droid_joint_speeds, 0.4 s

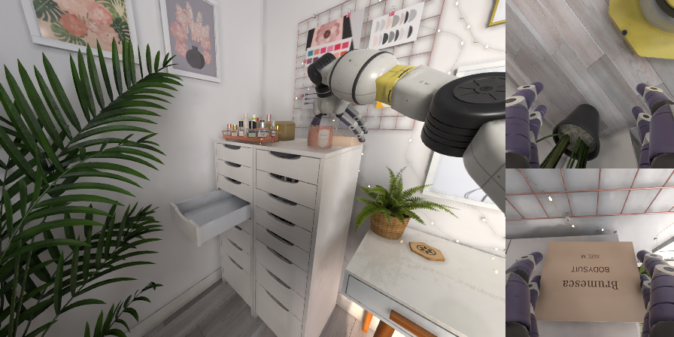R joints 134 20 -124 35 -92 94 -28, 953 -645 1212, 32 -57 -76, -87 -49 -1, 202, tips 29 -117 234, 29 118 234, -29 125 231, -29 -124 231. L joints -26 8 -9 143 0 -98 3, 345 314 336, 26 -2 -97, -95 16 -26, 202, tips 29 117 235, 29 -116 235, -29 -116 235, -29 116 235. Torso joints 354. Camera 182 -21 1265, 94 -22 -26, -23 -97 0

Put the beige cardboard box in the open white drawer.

[-0.05, -0.11, -0.06, -0.14, -0.07, 0.14, 0.19, 0.00, 0.000, -0.009, -0.005, 0.000, 0.006, -0.003, 0.000, -0.006, -0.001, 0.000, 0.003, -0.001, 0.00, 0.00, 0.00, 0.00, 0.00, 0.00, 0.00, 0.00, 0.000, 0.000, 0.000, 0.000, 0.000, 0.000, 0.000, 0.000, 0.000, 0.000, 0.000, 0.000, -0.002]
